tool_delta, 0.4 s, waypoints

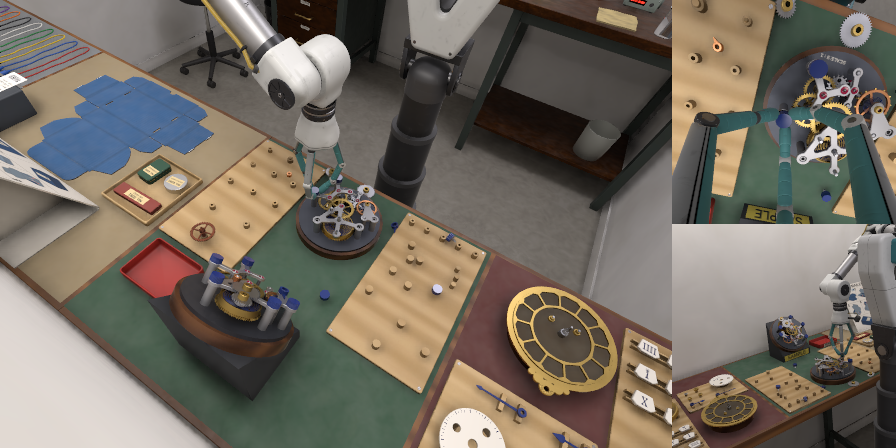R 1 609 560, 0 100 0, 69 0 -72, 14, tips 0 -13 199, 11 6 200, -11 8 199. Camera 1547, 6 79 61, 100 -8 0

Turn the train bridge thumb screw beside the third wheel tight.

R499500499500500608486t500516495i477487489m520487491
